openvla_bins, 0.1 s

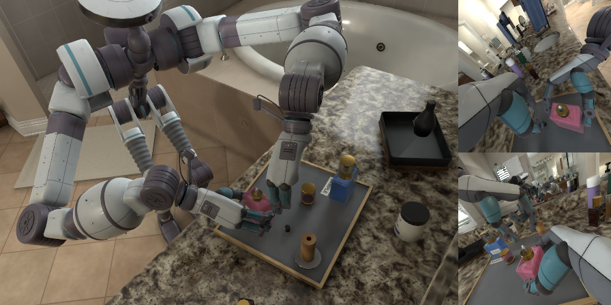R 70 139 928, 71 6 70, 57 53 -63, 67, tips 21 14 153, 30 100 154, 6 101 154. L 122 110 854, 9 73 68, 27 -67 69, 20, tips 22 -30 153, 23 -86 155, 9 -54 93. Camera 809, -10 -71 -69

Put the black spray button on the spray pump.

128 128 128 128 128 128 111 128 128 128 128 128 128 128 128 128 134 138 134 126 117 119 42 128 128 128 128 128 128 128 128 128
